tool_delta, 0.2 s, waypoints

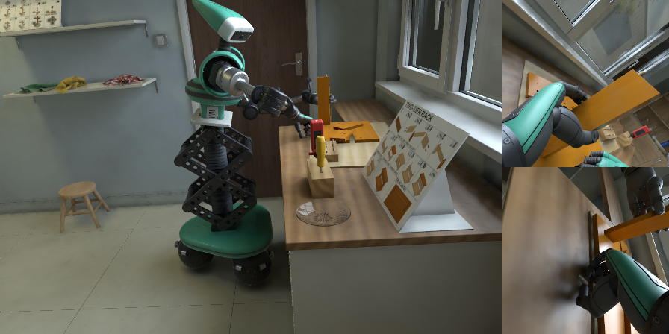R 230 552 1780, 26 95 -20, 61 0 79, 6, tips 17 32 106, 18 62 108, 7 44 74, -10 40 66, -21 39 59. L 340 399 1899, -22 1 -98, -98 0 22, 54, tips 15 -11 124, 23 -80 126, 7 -80 126, -10 -43 56, -22 -42 51. Base. Camera 1291, -3 36 93, 100 9 0

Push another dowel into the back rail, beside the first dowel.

R500500502500500500501t500501500i500499500m500500500r500500499l500500500 L500500500500500500485t503469494i499516498m500514497r500501500l501500500 B500500500
